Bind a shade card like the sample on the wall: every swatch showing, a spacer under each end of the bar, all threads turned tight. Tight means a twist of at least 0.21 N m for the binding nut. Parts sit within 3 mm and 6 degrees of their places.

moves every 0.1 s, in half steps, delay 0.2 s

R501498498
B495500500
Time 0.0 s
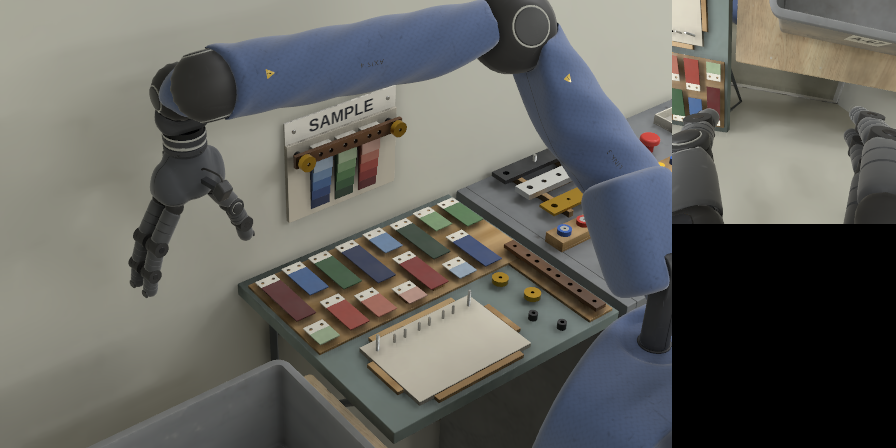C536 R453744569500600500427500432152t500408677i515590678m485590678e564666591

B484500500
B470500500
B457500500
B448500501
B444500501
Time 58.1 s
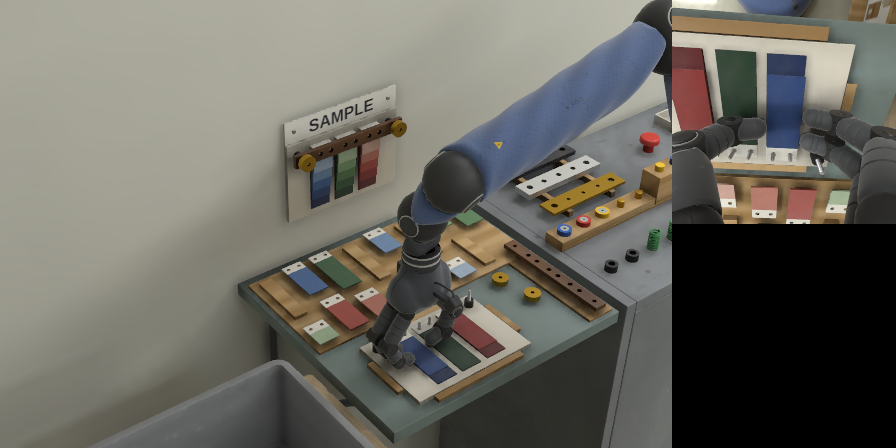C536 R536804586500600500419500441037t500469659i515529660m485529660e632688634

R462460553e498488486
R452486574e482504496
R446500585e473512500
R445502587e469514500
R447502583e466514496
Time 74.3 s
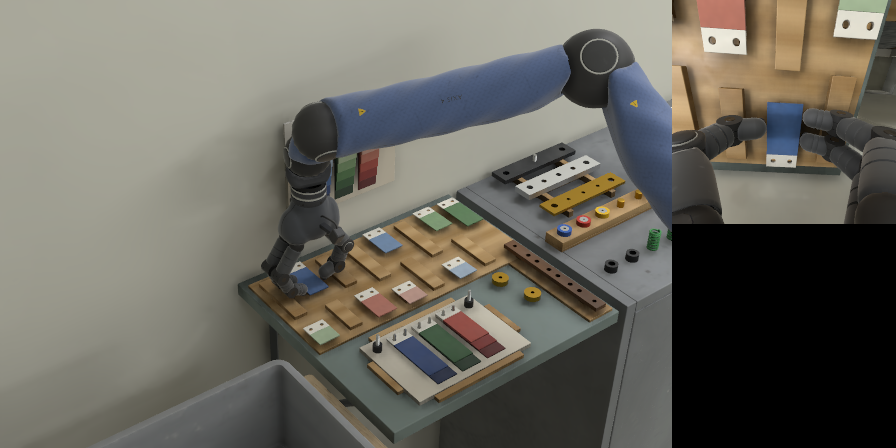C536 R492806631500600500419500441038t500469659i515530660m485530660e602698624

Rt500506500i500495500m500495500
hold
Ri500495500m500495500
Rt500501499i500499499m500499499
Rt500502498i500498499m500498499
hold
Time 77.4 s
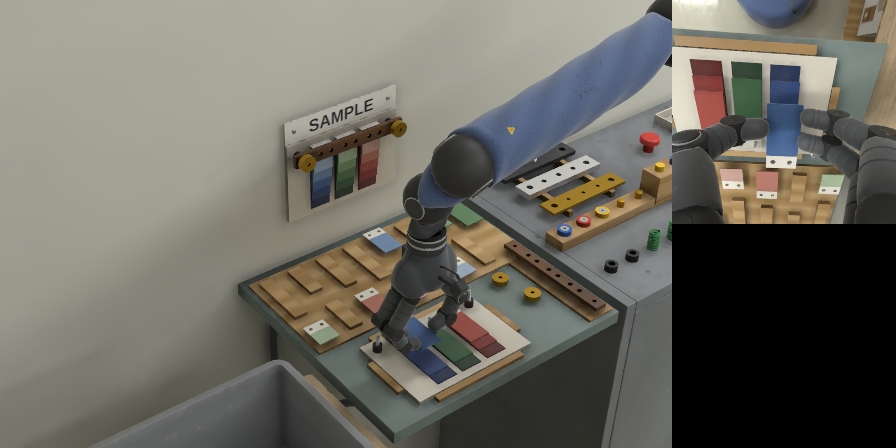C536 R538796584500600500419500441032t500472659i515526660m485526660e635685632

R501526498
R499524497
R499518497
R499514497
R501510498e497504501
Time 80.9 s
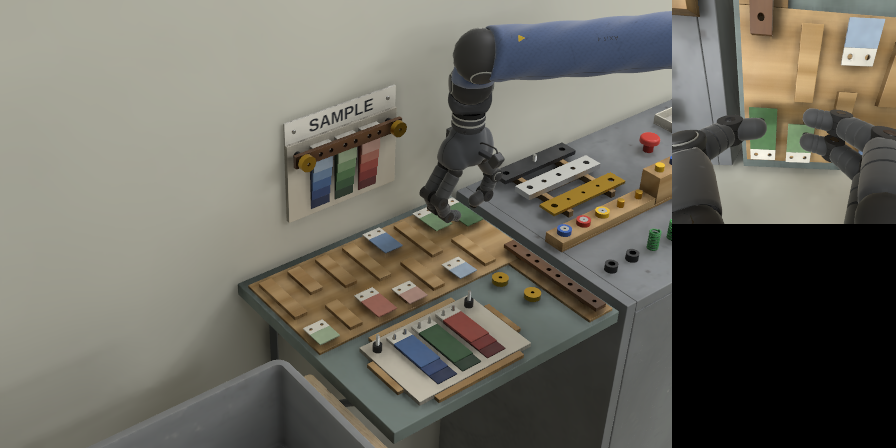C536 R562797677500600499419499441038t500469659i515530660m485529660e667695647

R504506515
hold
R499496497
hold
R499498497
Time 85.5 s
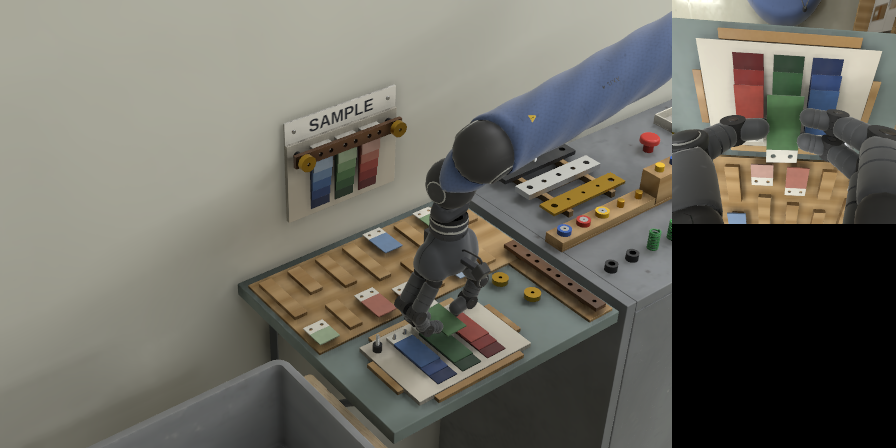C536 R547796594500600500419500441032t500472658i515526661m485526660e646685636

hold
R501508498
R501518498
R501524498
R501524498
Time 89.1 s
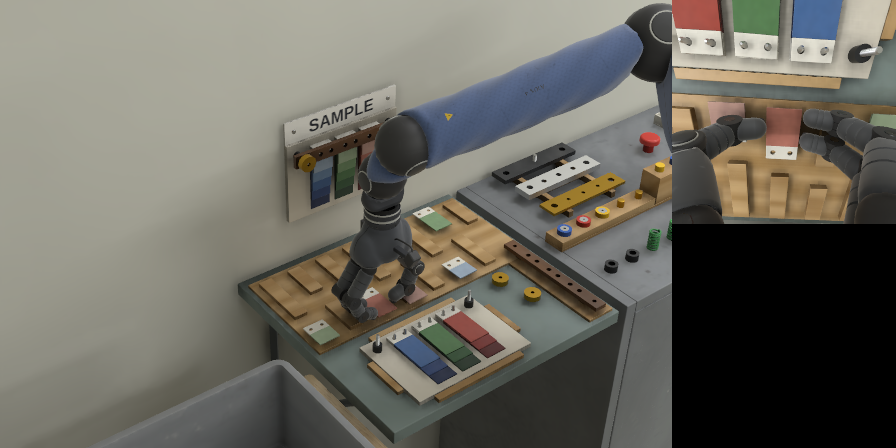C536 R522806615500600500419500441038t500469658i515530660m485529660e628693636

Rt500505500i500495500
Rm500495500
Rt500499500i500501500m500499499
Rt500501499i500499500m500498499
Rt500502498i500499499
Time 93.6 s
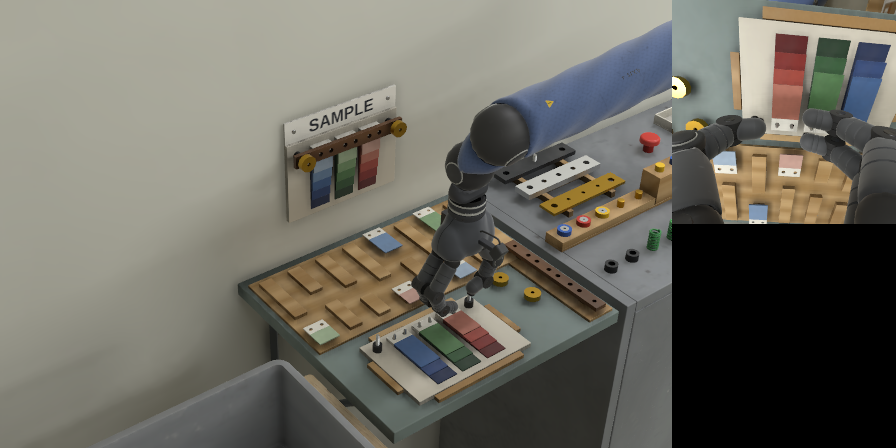C536 R553795609499600501421500439038t500469658i515529660m485530660e658686639

R453502590e472512506
R453500589504502502500e469514504
R452500588505502503500e467514504
R452502588e462516504
R453504589505500503500e460516504
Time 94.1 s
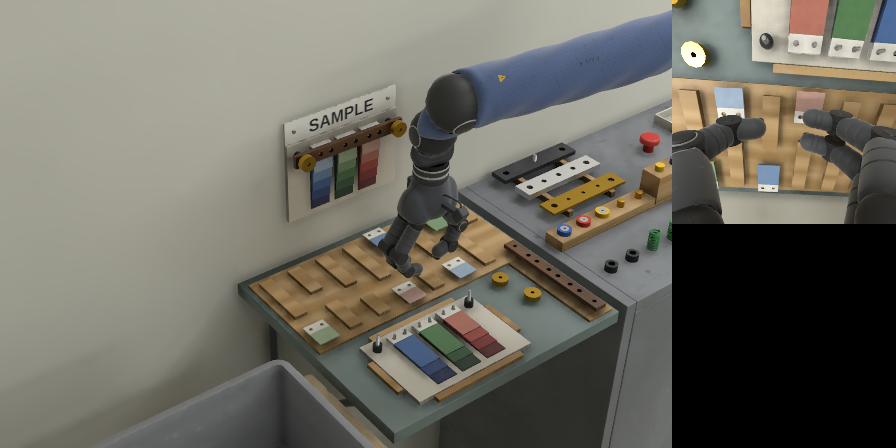C536 R540795634498600502420500440038t500469658i515529660m485530660e651688640

R457514581505502503500e460520504
R462520571e463524506
R472518551
R482514531504500502500
R491506513
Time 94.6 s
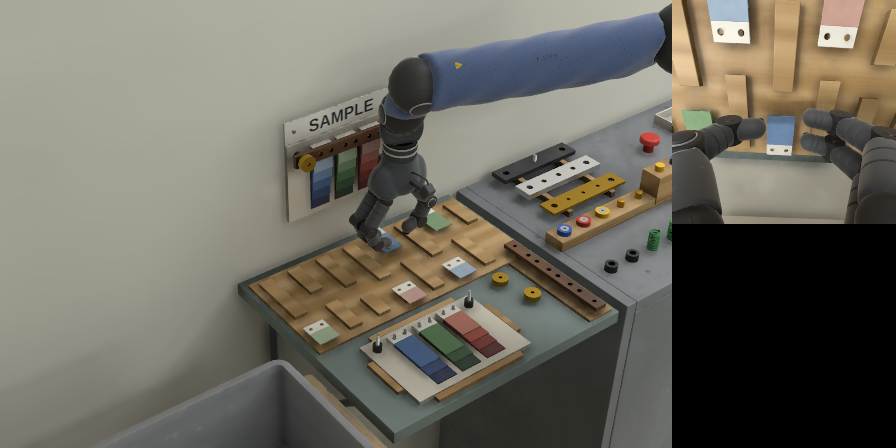C536 R528799657497600504419500441038t500469658i515529660m485530660e639694641

hold
hold
R499510497
R498524499
R498526499
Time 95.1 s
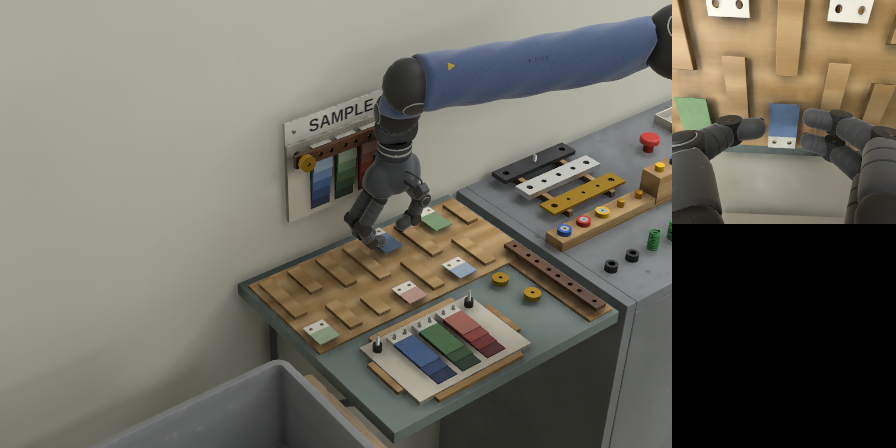C536 R526800659496600505419500441038t500469658i515529660m485530660e638694641

R499516497
R500506496
hold
hold
Rt500506500i500496500m500495500
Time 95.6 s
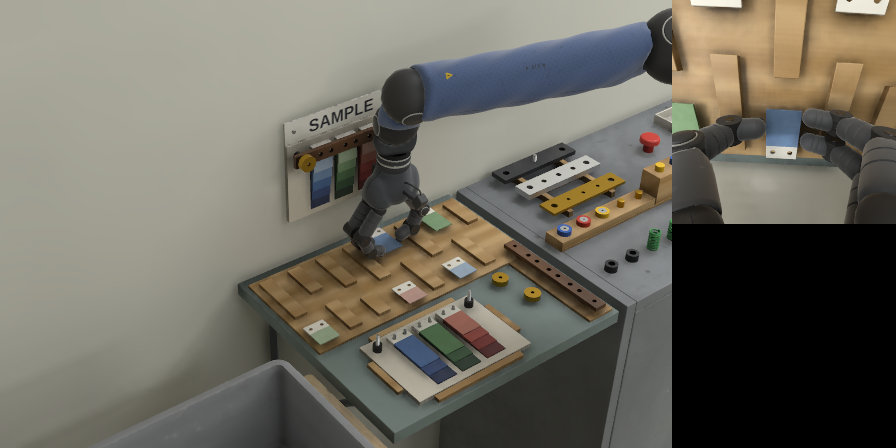C536 R526806660497600505419500441038t500469658i515529660m485530660e637697643

Ri500495500
R501498498i500495500m500495500
Rt500500499i500499499m500500499
R499500497t500502498i500498498m500498498
Rt500505497i500496498m500496498
hold
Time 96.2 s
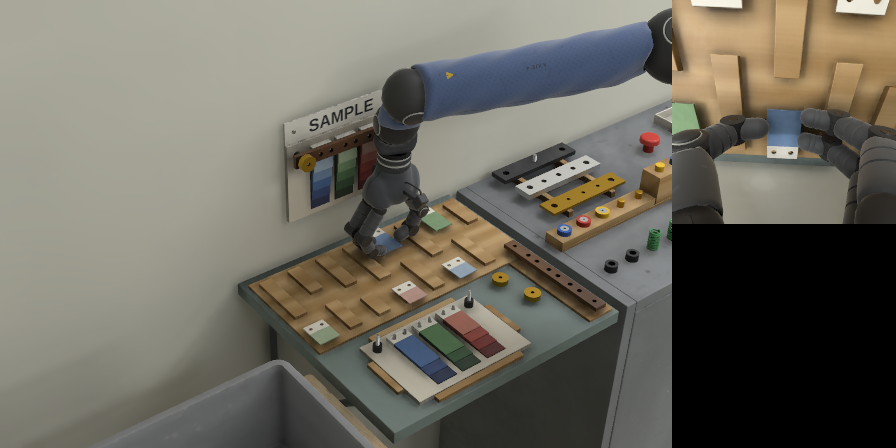C536 R526805660496600505419500441032t500472659i515527660m485527661e638697643

Rt500506498i500495499
Rm500495499
hold
Rm500495498
R501496498
R501484498
R500468496498500499500e495486488
R501448480
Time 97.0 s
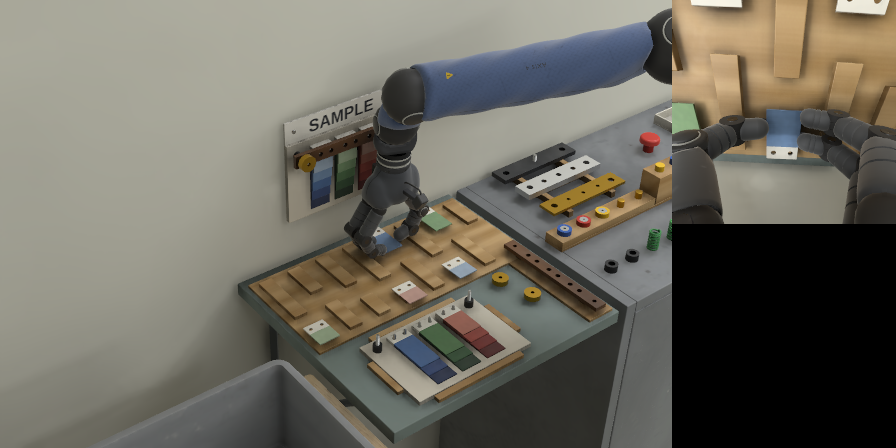C536 R526805660496600505419500441032t500472659i515526660m485526660e637698643

R505440460
R510458431499500497500
R510482409
R510496400e503490495
R512500396496500498500e501492494
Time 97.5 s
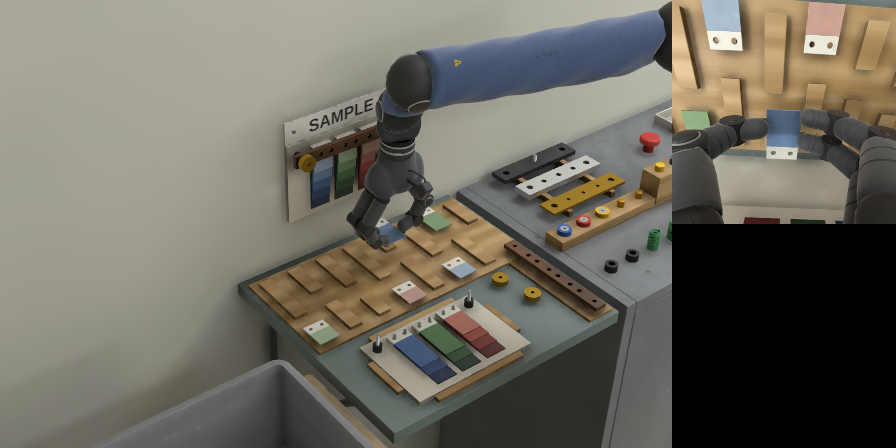C536 R528794649497600504419500441032t500472659i515526660m485526660e639691639

R513500394e498496495
R512502396496500498500e496498496
R512500396496500498500e491498496
R512502396496500498500e488498496
R512502396496500498500e485498495
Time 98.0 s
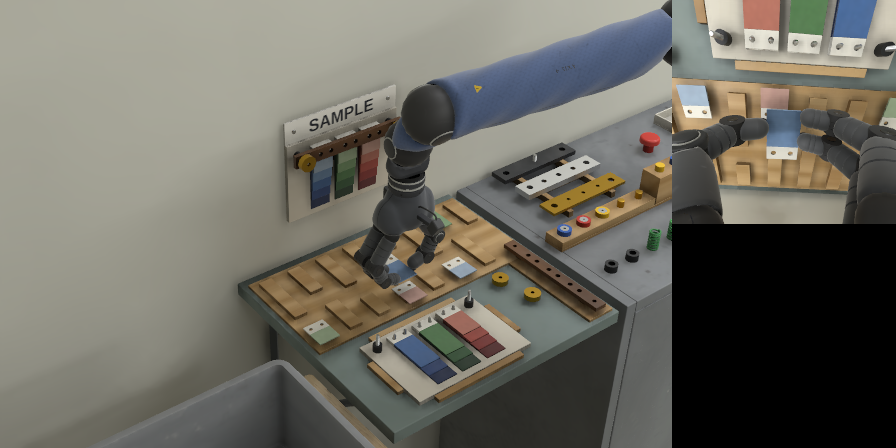C536 R531795621498600503419500441032t500472659i515526660m485526660e640688636

R512502396495500497500e481500493
R511502403
R509500415
R507500436
R504500457
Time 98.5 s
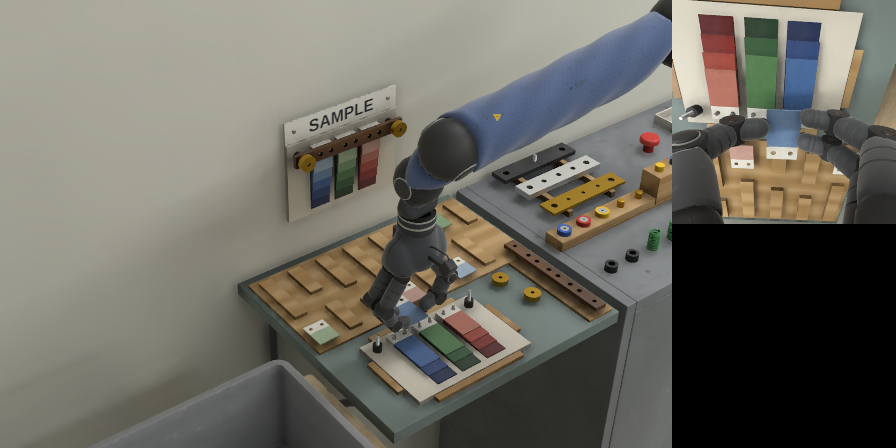C536 R535795595499600501419500441032t500472659i515526660m485526660e636686633

R503500477
hold
R499498497498500499500
hold
hold
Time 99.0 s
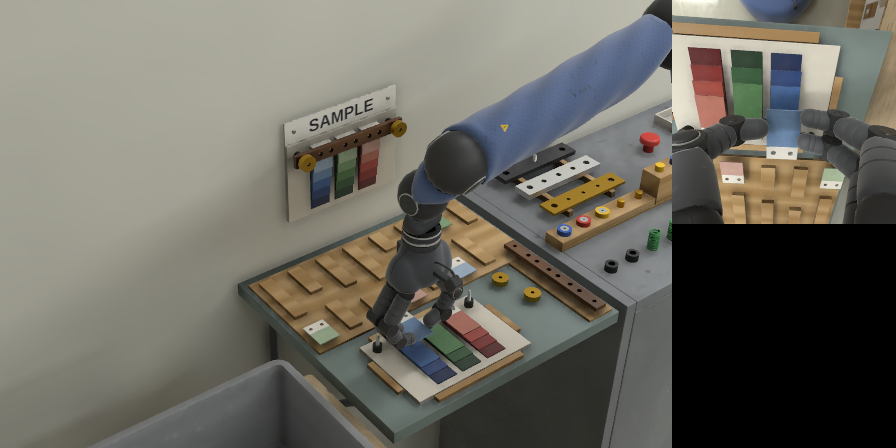C536 R536796587500600500419500441032t500472659i515526660m485526660e634686632

R500508496
R502518496
R501522498e495510506
R499522497
R500518496
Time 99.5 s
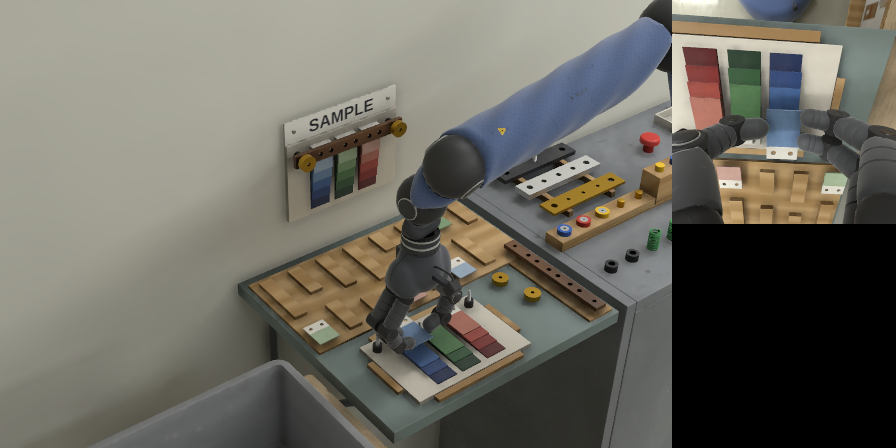C536 R536799587500600500419500441032t500472659i515526660m485526660e633687633

R501512498
R501510498
R501508498i500497499m500497498
R499504497t500502500i500499500m500499500
R499502497t500499500i500501500m500501500
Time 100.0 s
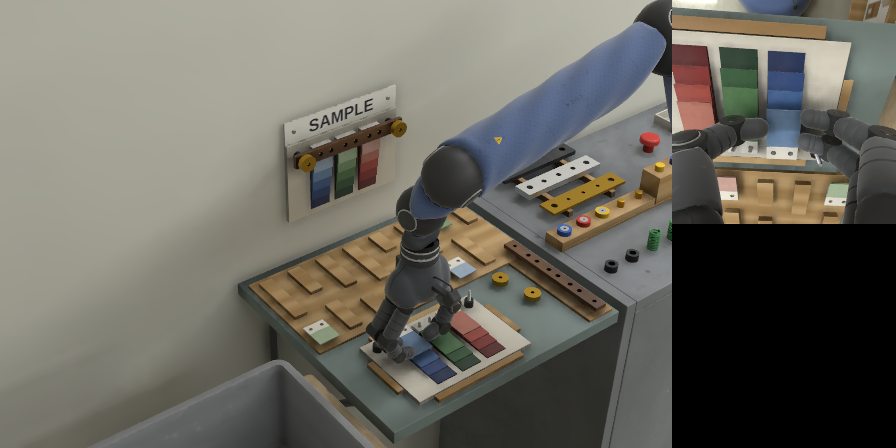C536 R536803587500600500419500441032t500472659i515526660m485526660e631689634

Rt500497500i500502500m500502500
Ri500503500m500503500
hold
hold
R501482498
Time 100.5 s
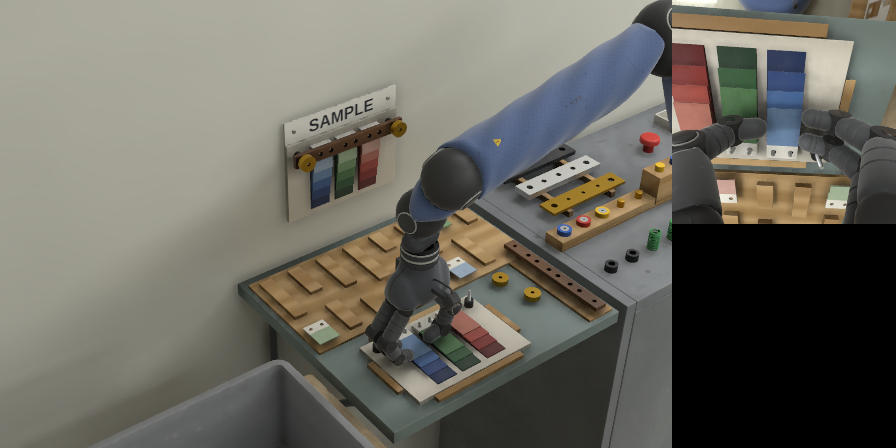C536 R536804587500600500419500441036t500469659i515528660m485528660e631690635

R502464501502500501500
R504452522
R509452549502500501500e538482499
R513470576e547490510
R517490596502500501500e549488504
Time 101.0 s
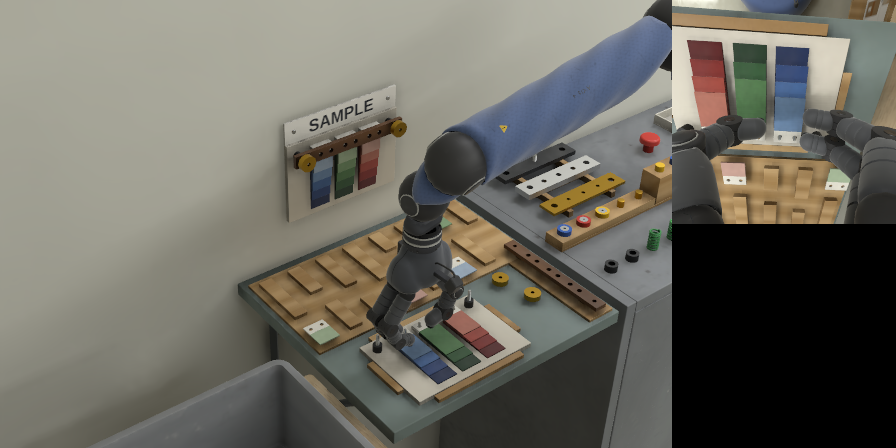C536 R536797591499600501419500441038t500469659i515529660m485529660e635687634

R518502603e547482496
R519498601504500502500e543492504
R519496601e537506516
R518498603e530512520
R518500603504500500500e527514518
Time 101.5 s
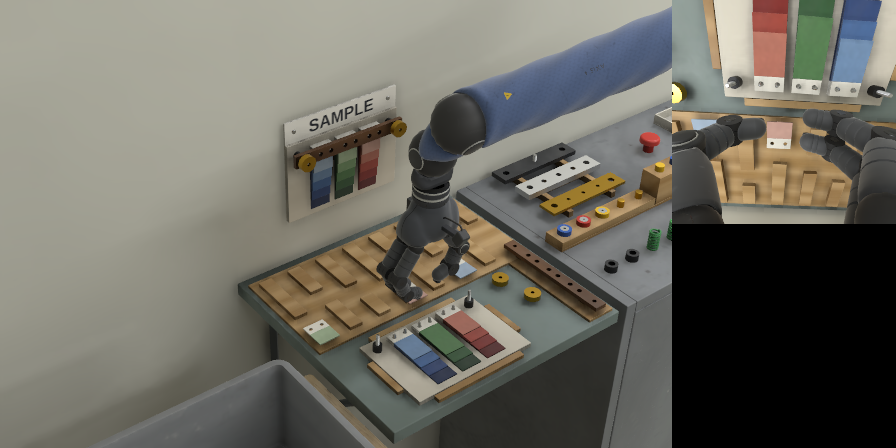C536 R541795618498600501419500441038t500469659i515529660m485529660e648684635

R519500601e525514517
R519500601504500502500e521514515
R516500602504500502500e518514513
R518500603e513520518
R517504600504500500500e510530525
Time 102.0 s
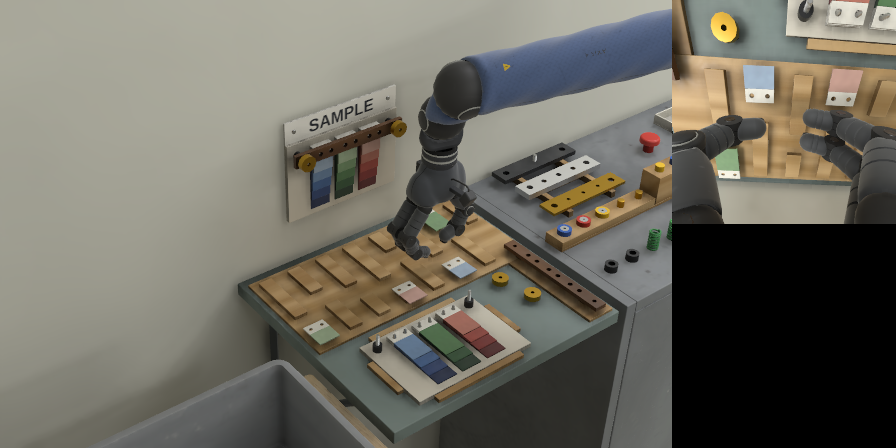C536 R546795647497600502420499441038t500469659i515529660m485529660e656687640

R516512593e508530524
R515518581504500500500e504526520
R511516559e499520515
R506512537e497514510
R502504514
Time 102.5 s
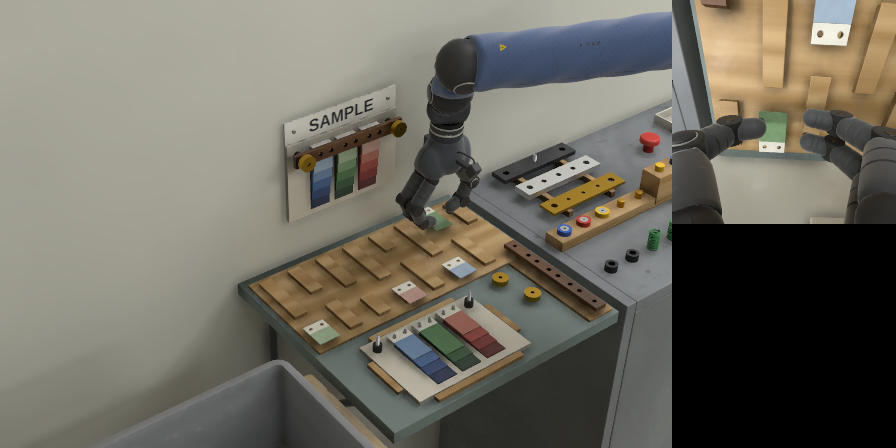C536 R550799673497600503420500440038t500469659i515529660m485529660e659693645

R499500502
hold
R499498497502500501500
hold
hold
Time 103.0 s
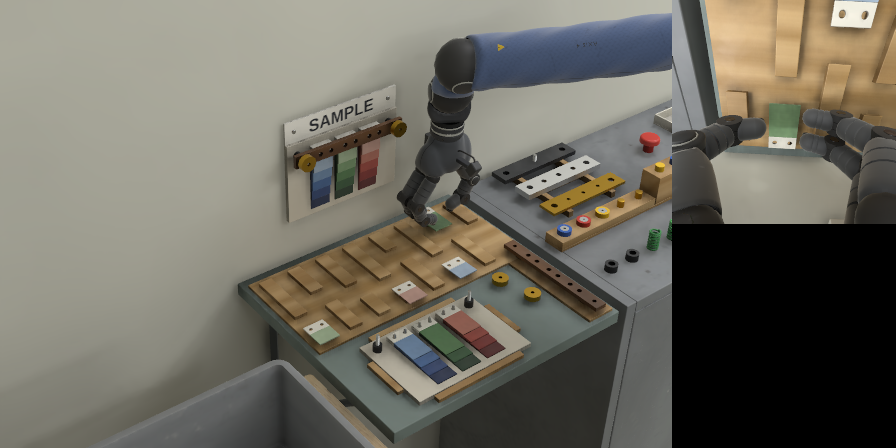C536 R551800677497600504420500440038t500469659i515529660m485529660e659694646

R500508496
R497522496
R498524499
R499516497
R500506496
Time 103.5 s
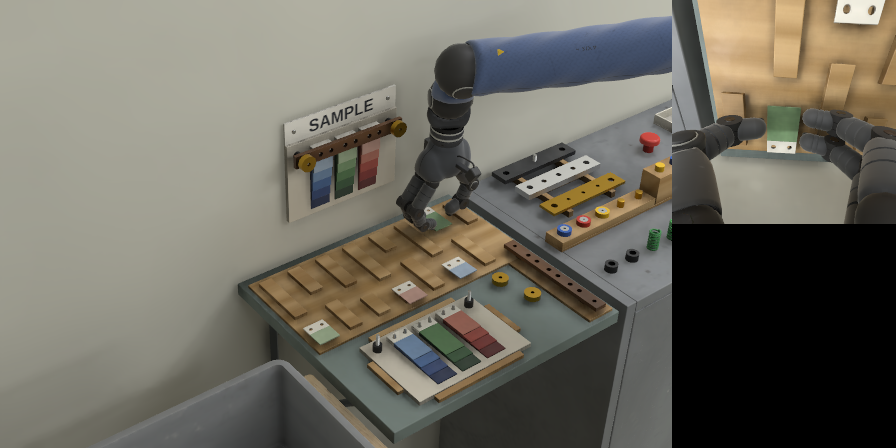C536 R550804677497600505420500440038t500469659i515529660m485529660e659696647

R499500497
R499498497
Rt500506500i500496500m500495500
Ri500495500
Ri500495500m500495500
R501498498t500501499i500499499m500499499
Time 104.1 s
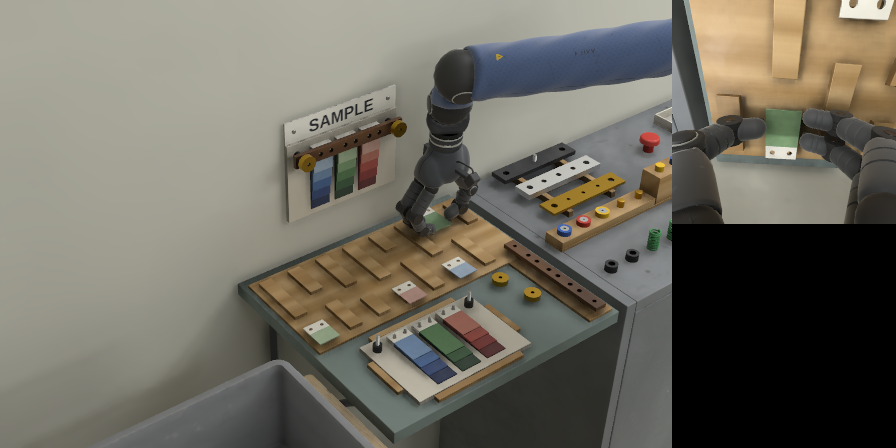C536 R550806677497600505420500440036t500470659i515529660m485529660e659697648

Rt500503498i500498499m500498499
hold
hold
Ri500497499
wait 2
R499482497
R499464493498500499500
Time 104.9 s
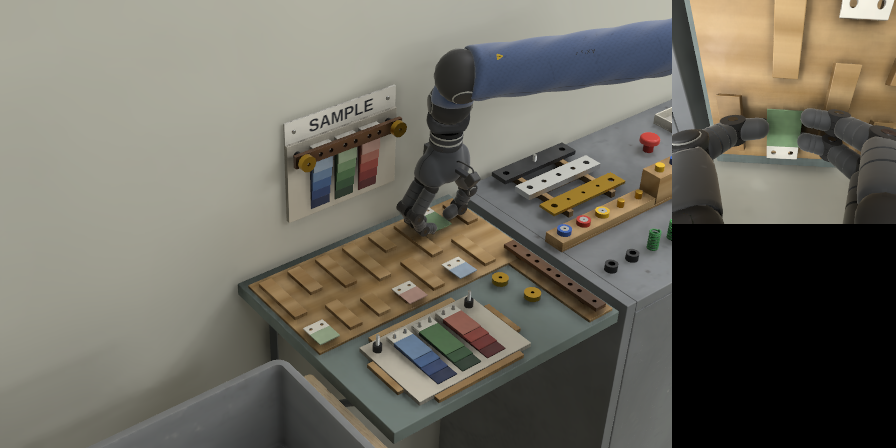C536 R550806677497600505420500440032t500472659i515527660m485527660e659697648

R498444472e496474480
R498440445499500497500
R495458417
R492486395498500499500
R493500389496500498500e496492494
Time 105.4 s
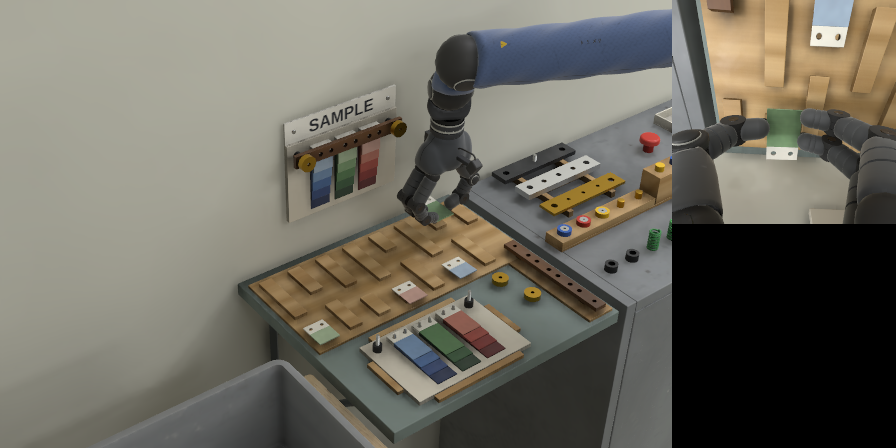C536 R550795669497600504420500440032t500472659i515527660m485526660e659692644

R494500387
R492500386496500498500
R492500386
R494502387496500498500e481494493
R494502387e477490488
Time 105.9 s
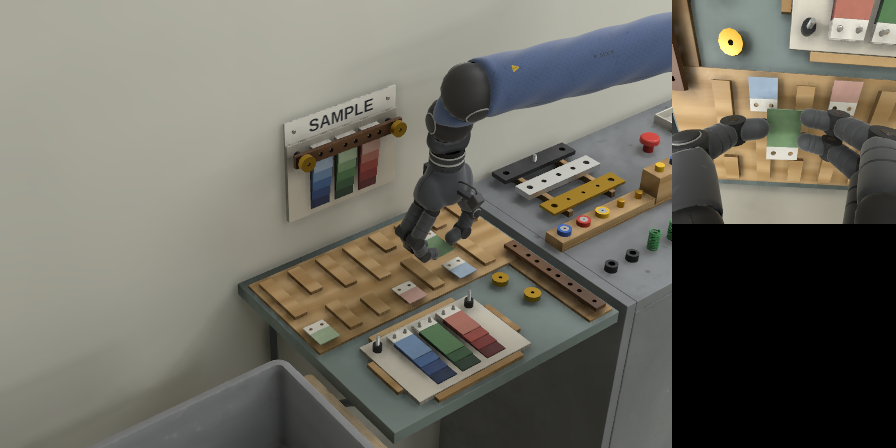C536 R548795639498600503420500440032t500472659i515527660m485526660e659688641

R492500386496500498500e474494489
R492500386e470498492
R494500392496500498500e470498492
R493500403e470498492
R495500426496500500500e478500496
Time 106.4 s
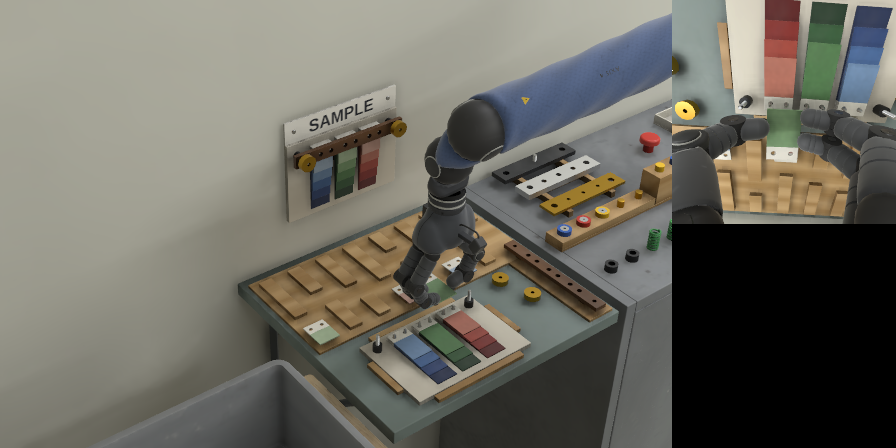C536 R547795609500600502420501441032t500472659i515527660m485526660e652685637

R496500449
R499500475
hold
R499498497
hold
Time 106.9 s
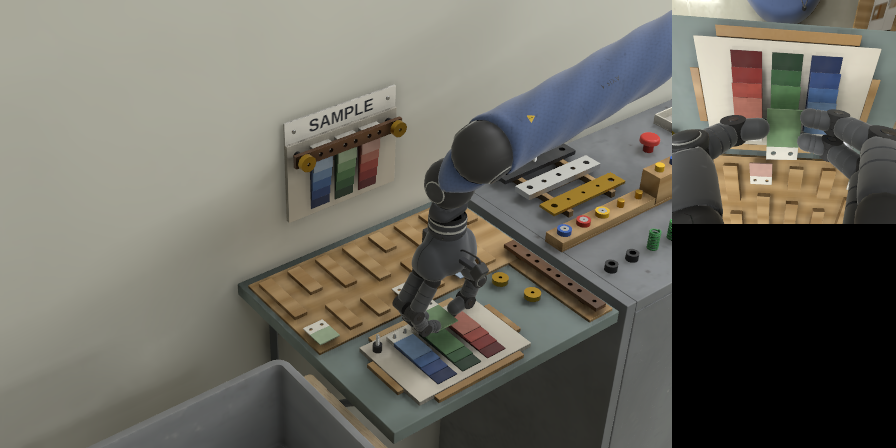C536 R546796595500600500419500441032t500472659i515527660m485526660e646683634

hold
R500508496
R502518496
R501524498
R499524497
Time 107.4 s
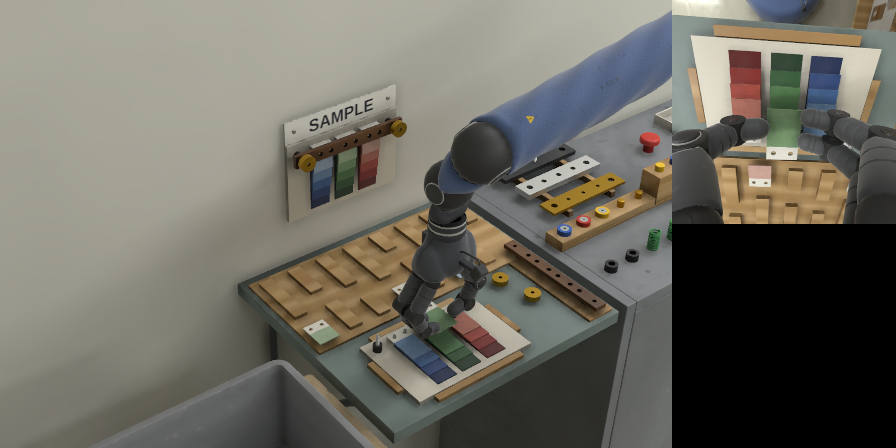C536 R546797595500600500419500441032t500472659i515527660m485526660e646684635

R499520497
R501514498i500498500
R501506498t500501500i500499500m500499500
R499502497t500499500i500501500m500501500
Rt500497500i500502500m500502500
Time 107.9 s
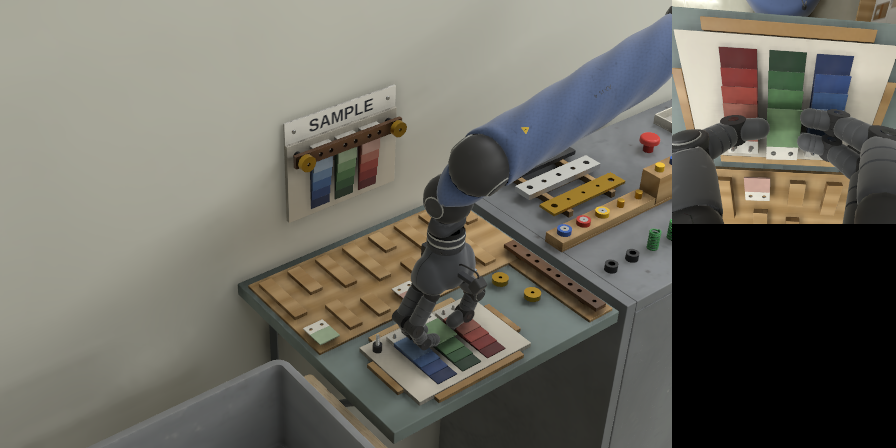C536 R546803595500600500420500441032t500473659i515527660m485527660e644688637

Ri500503500m500503500
hold
Rt500499500
R502496496t500497500i500503500m500503500
R502492496t500494500i500505500m500505500
R501486498t500495500e504492493
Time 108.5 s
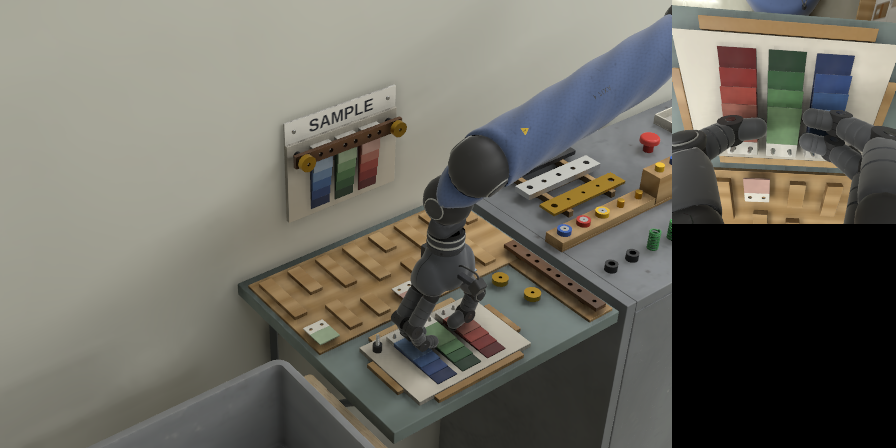C536 R546803595500600500419500441037t500470659i515529660m485529661e644688638

R498478499500496500500
R497472501500490500500
R496466509500476500500
R493466519500460500500
R486478533500448500500e504484487
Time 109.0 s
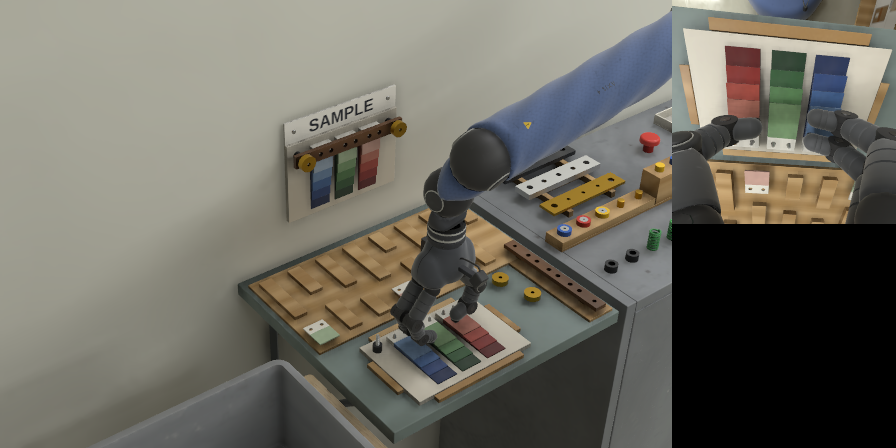C536 R546799595500600500422500438047t500464659i515534660m485534661e645685636

R480490544501440498500
R479496550503436499500
R478500552502434501500
R481502551502430501500e496494494
R482502549502430501500e492492489
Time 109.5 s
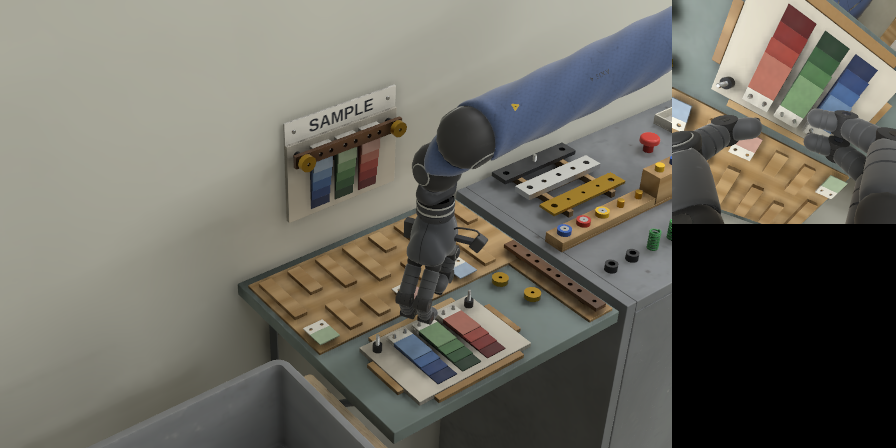C536 R542795606501600500461500408047t500464659i515534660m485534661e646682633

R482500545502432501500e492492489
R483500538502434501500e491492491
R486500533502438501500e491492491
R489500526502444501500e492494489
R492498516502456501500e495496493
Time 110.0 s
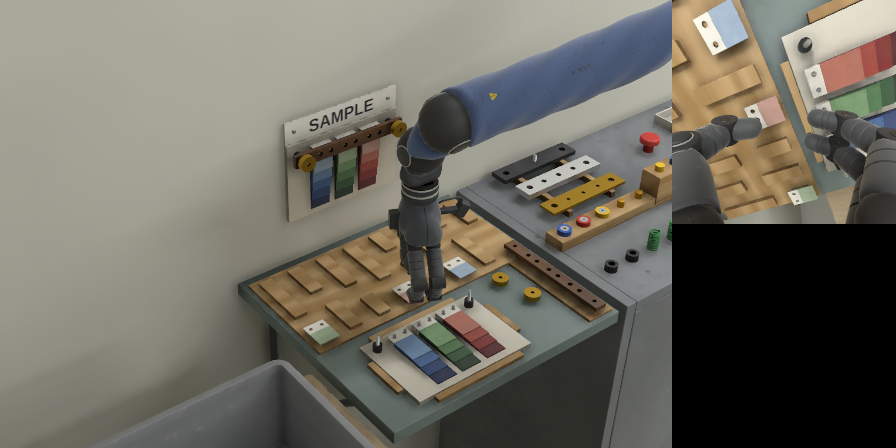C536 R537796619500600500525500403047t500464659i515534660m485534661e644679630

R496498509500468500500e496496496
R498496504500482500500
hold
hold
R499498497
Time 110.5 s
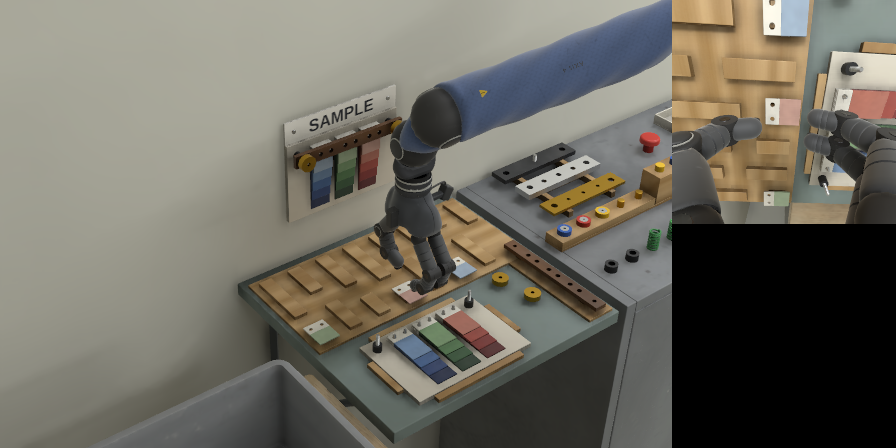C536 R535796624500600500559499419047t500464659i515534660m485534661e643677627

R499500497
R501514498
R503528499500498500500
R502536501
R501536498
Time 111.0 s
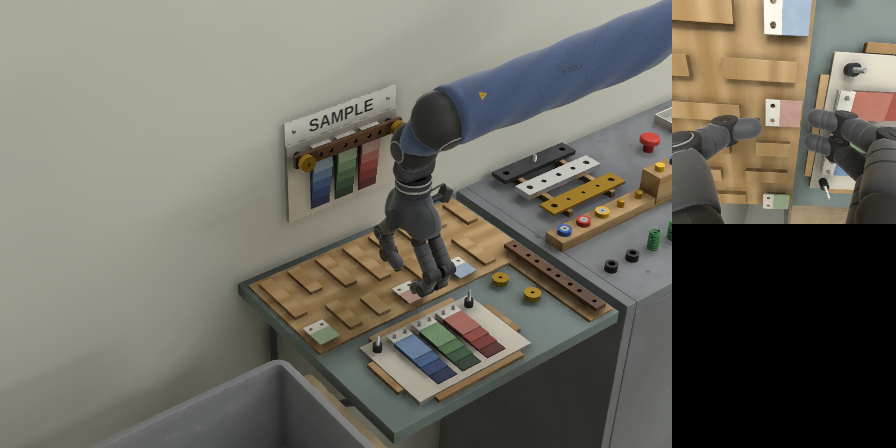C536 R535799624500600500559500419047t500464659i515534660m485534661e642678628

R500526496
R499512497
hold
R501500498
Rt500503500i500496500m500497500
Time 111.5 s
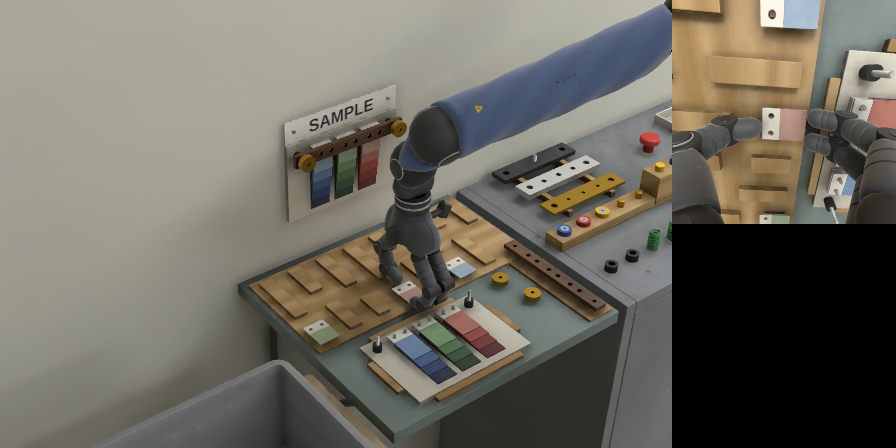C536 R535806625500600500560500420047t500464659i515534660m485534661e640682631

Rt500504500m500496500
Ri500495500
Rt500499500i500499499m500499499
Rt500501499i500498498m500497498
hold
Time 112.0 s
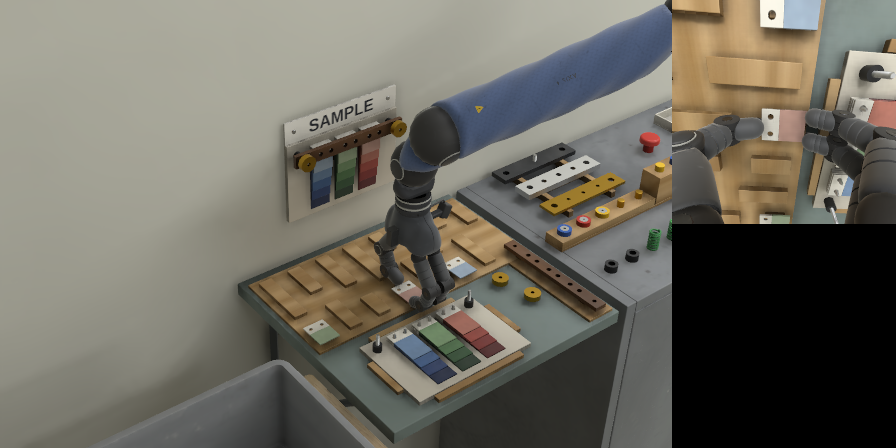C536 R535806625500600500560500420043t500466659i515532661m485532661e641682631

Rt500504499i500496500m500496500
Rm500497500
hold
hold
R499488497
R500472496i500498499
